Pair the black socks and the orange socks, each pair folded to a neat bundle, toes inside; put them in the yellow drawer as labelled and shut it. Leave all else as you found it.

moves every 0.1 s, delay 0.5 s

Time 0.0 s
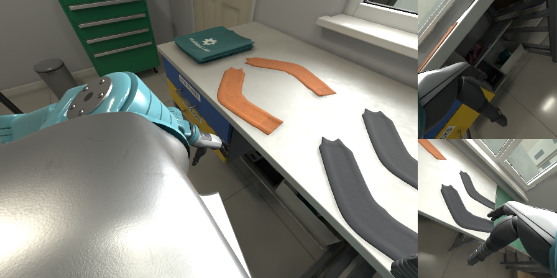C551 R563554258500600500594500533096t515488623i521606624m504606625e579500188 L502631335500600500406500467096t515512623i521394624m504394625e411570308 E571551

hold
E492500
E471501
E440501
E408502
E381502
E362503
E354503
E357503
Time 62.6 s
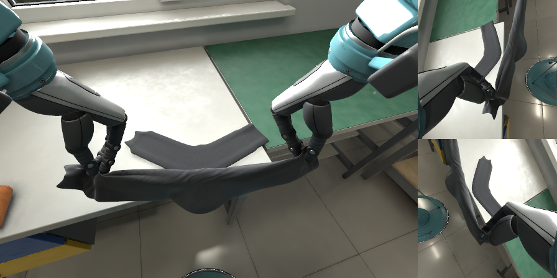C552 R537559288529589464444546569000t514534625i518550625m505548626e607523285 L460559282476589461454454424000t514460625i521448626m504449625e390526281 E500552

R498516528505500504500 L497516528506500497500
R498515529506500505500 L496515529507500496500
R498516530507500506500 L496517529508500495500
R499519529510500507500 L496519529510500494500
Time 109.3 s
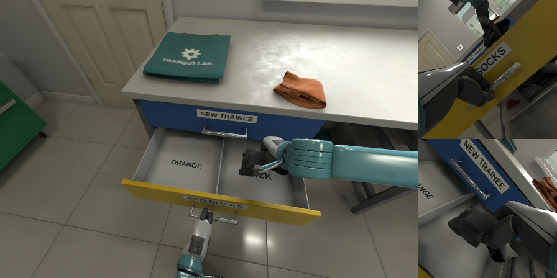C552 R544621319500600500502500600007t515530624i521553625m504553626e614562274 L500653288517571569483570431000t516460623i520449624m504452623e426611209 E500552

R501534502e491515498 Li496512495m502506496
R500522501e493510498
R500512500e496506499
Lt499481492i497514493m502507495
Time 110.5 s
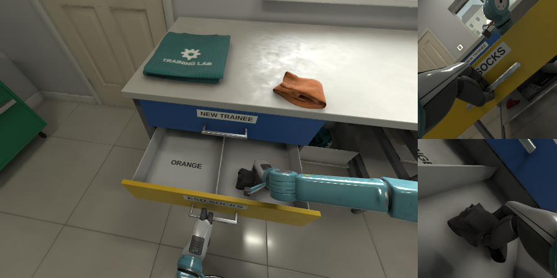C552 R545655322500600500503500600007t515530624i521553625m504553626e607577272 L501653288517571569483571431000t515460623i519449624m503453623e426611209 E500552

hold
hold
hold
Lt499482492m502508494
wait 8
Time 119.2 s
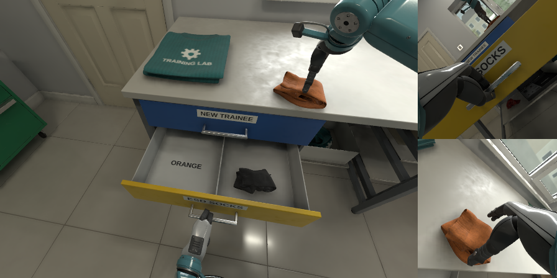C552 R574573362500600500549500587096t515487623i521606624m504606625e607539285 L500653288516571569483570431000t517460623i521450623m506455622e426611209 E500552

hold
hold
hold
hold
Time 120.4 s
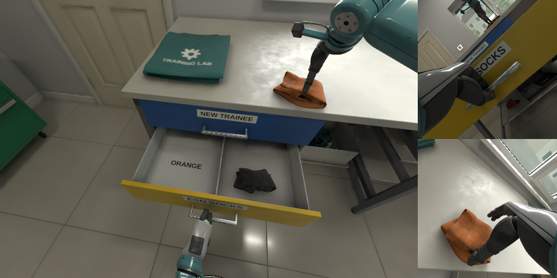C552 R573573363500600500549500587096t515487623i521606624m504606625e607539285 L500653288516571569483570431000t516460623i518450624m506455622e426611209 E500552

R500508499
hold
Lm500505497
R500500500
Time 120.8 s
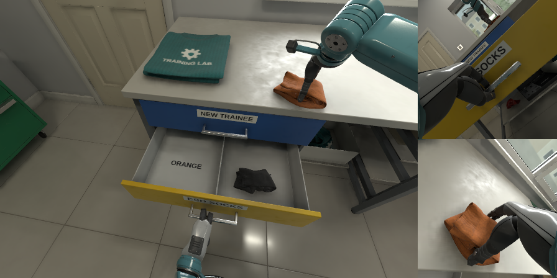C552 R573582363500600500549500587096t515487623i521606624m504606625e608543285 L500653288516571569483570431000t517460623i521450624m503455622e426611209 E500552

hold
Rt500508502i500498501m500497501
Rt500511502i500495502m500494501
hold
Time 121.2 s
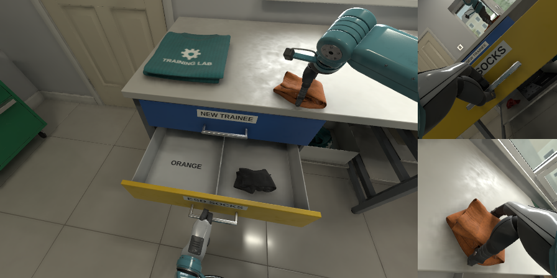C552 R573585363500600500549500587096t515487623i521606624m504606625e608545284 L500653288516571569483570431000t517460623i520450624m506455623e426611209 E500552

Rt500506500i500496500m500495500 Li499519490
R500501499t500505500i500496500m500495500
Rt500505500i500496500m500495500
Rt500506500i500496500m500495500
Rt500506500i500496500m500494500
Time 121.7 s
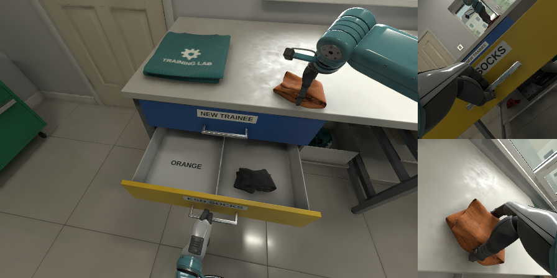C552 R574584363500600500549499587092t515495624i521603625m504603625e608545284 L500653288516571569483570431000t517460623i520450624m506455623e426611209 E500552

Rt500506500i500496500m500494500
Rt500506500i500496500m500494501
Ri500496500m500494501
Rt500505500i500496500
Rt500504500i500496500m500495500
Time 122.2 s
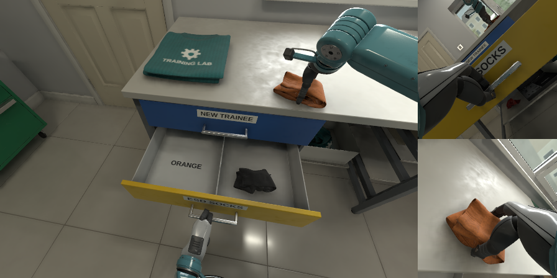C552 R574585363500600501549499587080t515502624i521596626m504599625e608545284 L500653288516571569483570431000t517460623i521450624m506455623e426611209 E500552

Rt500504500i500496500m500495500
Rt500504500i500496500m500495500
Ri500496500m500495500
Rt500504500i500496500m500495500
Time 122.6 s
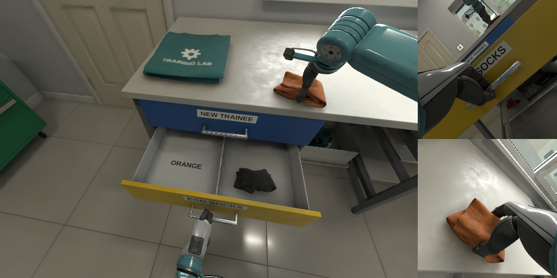C552 R574584363500600501549499587069t515508624i521591626m504594625e608545284 L500653288516571569483570431000t517460623i521450624m506455623e426611209 E500552

Ri500496500m500495500
Rt500504500i500496500m500495500
Ri500495500m500495500
Rt500504500m500495500
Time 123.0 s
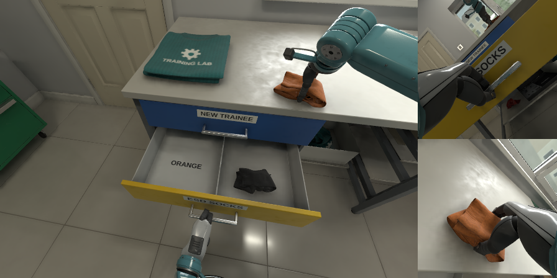C552 R574584363500600501549499587060t515512624i521586626m504589625e608545284 L500653288516571569483570431000t517460623i521450624m506455623e426611209 E500552

Ri500495500m500495500
Rt500504500i500495500m500495500
Ri500495500m500495500
Rt500504500i500495500m500495500
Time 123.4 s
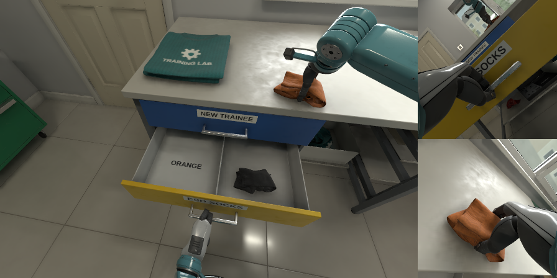C552 R574584363500600500549500587053t515514624i521582626m504584625e608545284 L500653288516571569483570431000t517460623i521450624m506455623e426611209 E500552

Rt500504500i500494500m500495500
Rt500504500i500494500m500495500
Rt500504500i500494500m500495500 Lt504480492i499520489
Rt500504500i500494500m500495500
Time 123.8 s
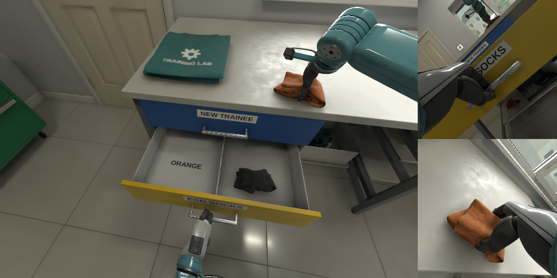C552 R574584363500600500549500587046t515517624i521578626m504578625e608545284 L500653288516571569483570431000t517460623i521450624m506455623e426611209 E500552

Rt500505500i500493500m500495500
Rt500505500i500493500m500495500
Rt500505500i500492499m500495500
Rt500506500i500492499m500494500
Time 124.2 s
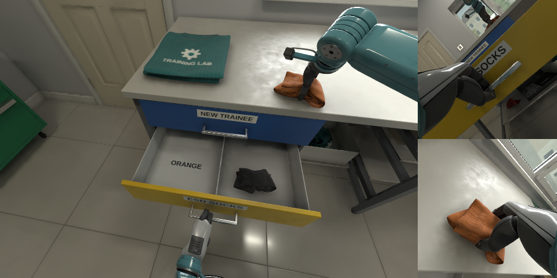C552 R574584363500600501549499587038t515519625i521574626m504572625e608545284 L500653288516571569483570431000t517460623i521450624m506455623e426611209 E500552

Rt500506500i500492500m500494500
Rt500507500i500494500m500494500
Rt501507499i500493499m500494499
Rt501508499i500492499m500494499
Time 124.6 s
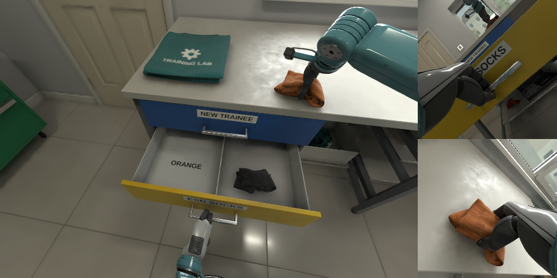C552 R574584363500600501549499587028t515524625i521568626m504566626e608545284 L500653288516571569483570431000t517461624i520450623m506455622e426611209 E500552

Rt501508499i500493499m500494499
Ri500493499m500495500
Rt501502499i500492499m500495500
Ri500494499m500494500
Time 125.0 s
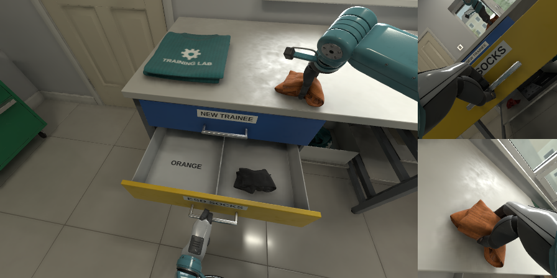C552 R573584363500600500549500587017t514528625i521561626m504559626e608545284 L500653288516571569483570431000t517461624i520450623m506455623e426611209 E500552

Ri500498499m500494499
Rt501508499i499495498m500499499
Rt502516497i499490497m500498498
Rt502522494i498486495m500496497
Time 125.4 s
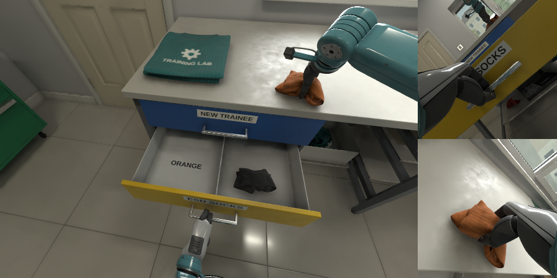C552 R573584363500600500549500587009t514531625i521555626m504554626e608545284 L500653288516571569483570431000t517461624i520450623m506455623e426611209 E500552

Rt503523493i498485494m501493497
R500501500i499485494 Li499519490m498504498
R501492500
R500480500m500493496
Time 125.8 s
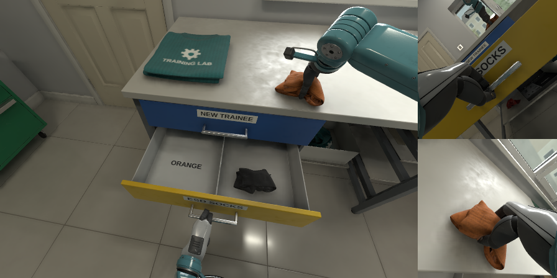C552 R573584363500600500549500587007t514529625i521553626m504551626e608545284 L500653288516571569483570431000t517461624i520450623m506455623e426611209 E500552

R500468500t503524492i496486494m500492496
R500461499e497480503
R500459499e496478503 Lt504479492i498520489m501502498
R500460499m500492496
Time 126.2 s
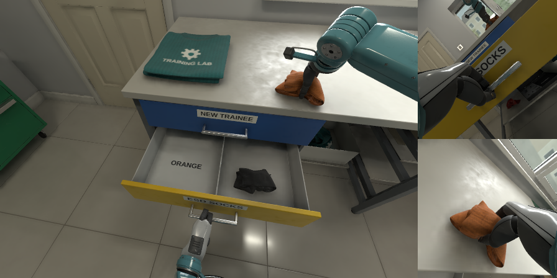C552 R573584363500600500549500587005t514531625i522551626m505551626e608545284 L500653288516571569483570431000t517461624i520450624m505455623e426611209 E500552

R500467500
R500475500
R499485500
Rm501492496
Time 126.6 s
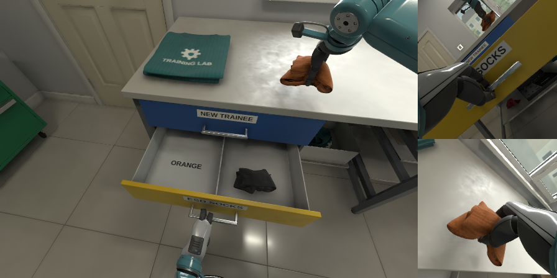C552 R574571363500600500549500587004t514531625i523550626m505551626e607540285 L500653288516571569483570431000t517461624i521450624m504456623e426611209 E500552

hold
hold
hold
hold
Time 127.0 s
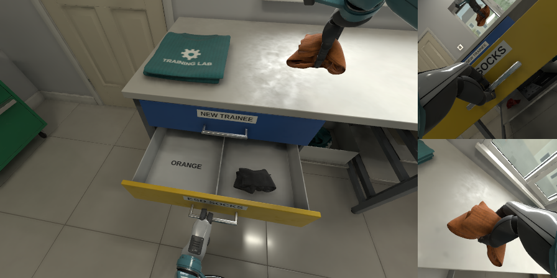C552 R573558363500600500549500587004t514531625i523550626m504551626e605533287 L500653288516571569483570431000t517460624i521450624m504455622e426611209 E500552

R492500495500499500500
R481500490500497500500
R467501485500494500500
R457502481500492500500e491499506
R449502477500490500500e488498508
R445502474500489500500e483499511
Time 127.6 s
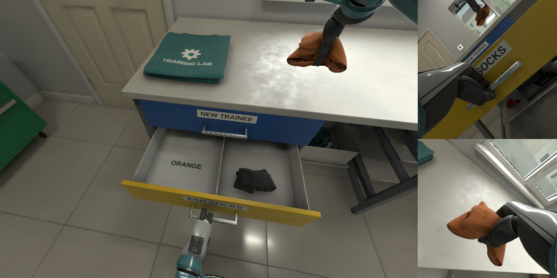C552 R573558363500600500549500587004t514531625i523550626m505551626e605533287 L500653288516571569483570431000t517460624i521450624m504455622e426611209 E500552

R443502474499489500500e478500513
R443502474499489500500e475499513
R443501474500489500500e474491511
R444502474500489500500e471488511
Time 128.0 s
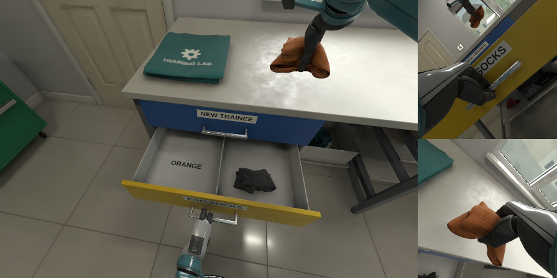C552 R558558356500600500541499591004t515531625i523550626m505551626e603533288 L500653288516571569483570431000t517460624i521450624m504455622e426611209 E500552

R443502474500489500500e469486510
R443504474499489501500e465485509
R444505475500489501500e463490508
R446511477500489500500e463498507
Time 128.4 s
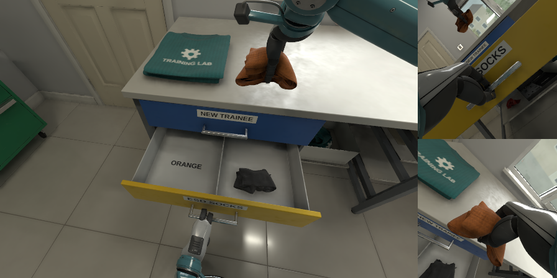C552 R534559345501600500526500597004t515530625i523550626m505550626e594533293 L500653288516571569483570431000t517460624i521450624m504455622e426611209 E500552

R452525484500490500500
R459539491500491501500
R469551499500493501500
R477556503500494501500
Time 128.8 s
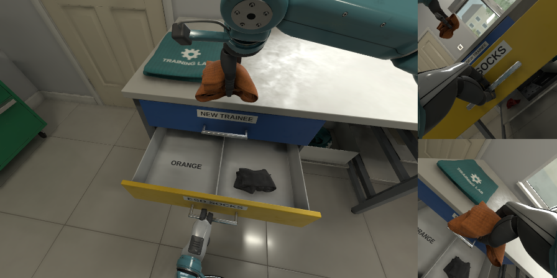C552 R510561334501600500510500600004t516530625i523550626m505550626e580526298 L500653288516571569483570431000t517460624i521450624m504455622e426611209 E500552

R481558505500494500500 Lt503479492i498520490m501503499
R482558506500494500500
R481558506500494501500
R483557506500495501500
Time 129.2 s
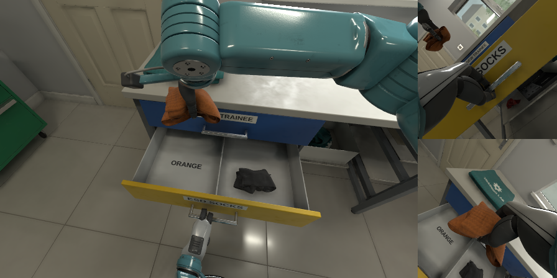C552 R490574328501600500496500600004t516530625i523550626m505550626e565530300 L500653288516571569483570431000t517460624i521450624m504455622e426611209 E500552

R488552505501496500500 Lt503479491m499502499
R493547504501497500500e491524494
R497544504e494521494
R499542504e496526492 Li499520489m501503498
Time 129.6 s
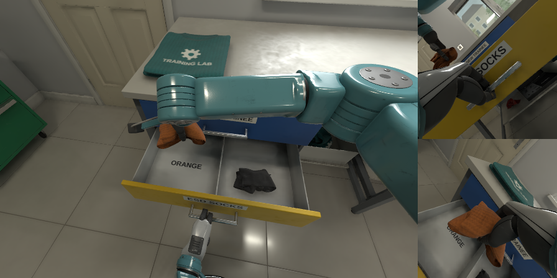C552 R481599330501600500488500599004t517530625i523550626m505550626e559545301 L500653288516571569483570431000t517461624i521450624m505455623e426611209 E500552

R500541503e497534487
R500541502e497538483
R501541502e495537481 Li499519490m500502499
R501541503e494534480
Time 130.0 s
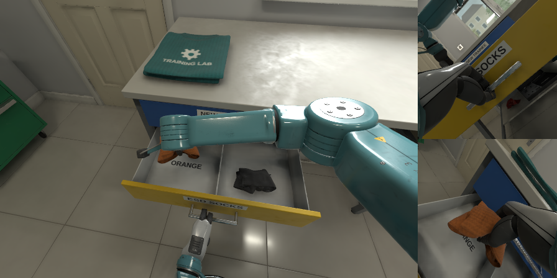C552 R477620332501600500482500598004t517530625i523550626m505550626e553557298 L500653288516571569483570431000t517461624i521450624m504455623e426611209 E500552

R501537503
R501531502
R500521501e494513488
R500511500e497511490
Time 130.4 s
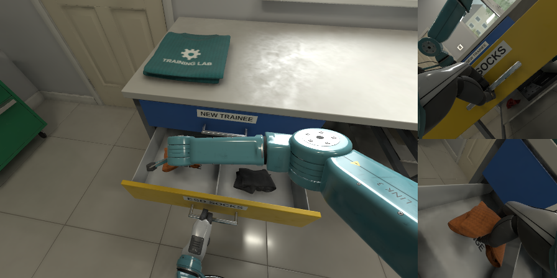C552 R476638334501600500482500598004t517530625i523550626m505550626e550570293 L500653288516571569483570431000t517461624i520450624m505455623e426611209 E500552

R500504500
hold
hold
hold
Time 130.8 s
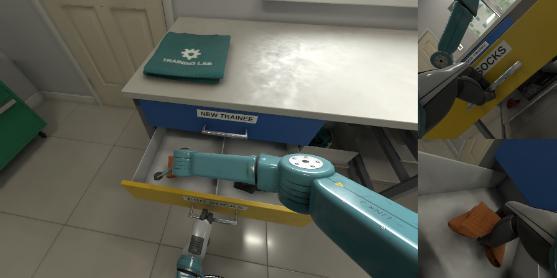C552 R477653335501600500482500598004t517530625i523550626m505550626e547581286 L500653288516571569483570431000t517461624i521450624m505455623e426611209 E500552

hold
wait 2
Rt500523493i496487495m500494497
Rt499506499i498504501m499510502
Rt498477502i501535504m499538504
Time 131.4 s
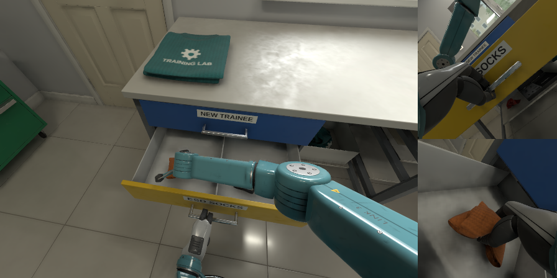C552 R477655335501600500482500598004t517530625i523550626m505550626e546584283 L500653288516571569483570431000t517461624i521450624m505455623e426611209 E500552

Rt500463499i501549500m500550500
Rt500458496i500549495
Rt500475496i499526495
Rt500490497m500510497
Rm500506499
hold
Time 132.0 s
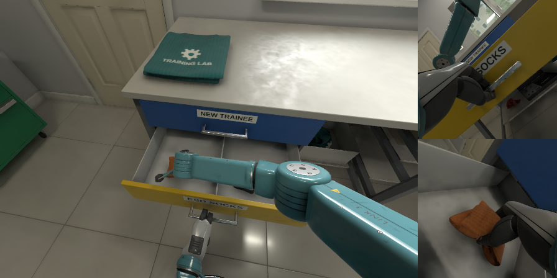C552 R477655335501600500482500598038t515519627i522571629m504574630e546584284 L500653288516571569483570431000t517461624i521450624m505455623e426611209 E500552

Ri500501500m500501500
hold
hold
hold
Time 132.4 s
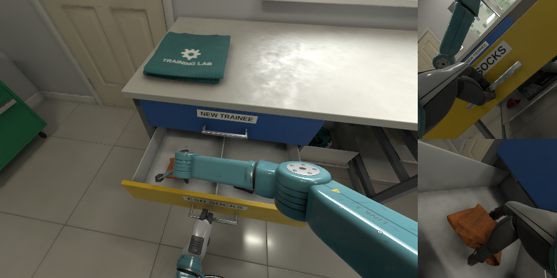C552 R477655335501600500482500598096t515488623i521605624m504604625e546584284 L500653288516571569483570431000t517461624i521450624m505455623e426611209 E500552

hold
R500498499
R500489499
R500479499
R500474498
R500473497
R499468496
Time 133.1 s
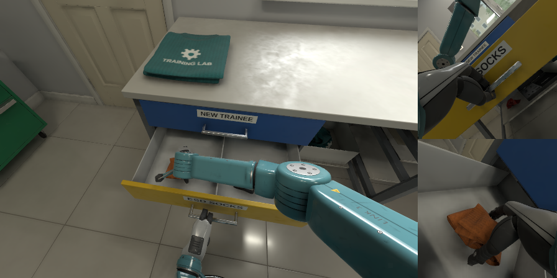C552 R477655335501600500482500598096t515488622i521606624m504606625e546584284 L500653288516571569483570431000t517461624i521450624m505455623e426611209 E500552

R499461493e509486511
R503452488e514482513
R511448485500499500500e521483512
R531459484500494500500e541487509
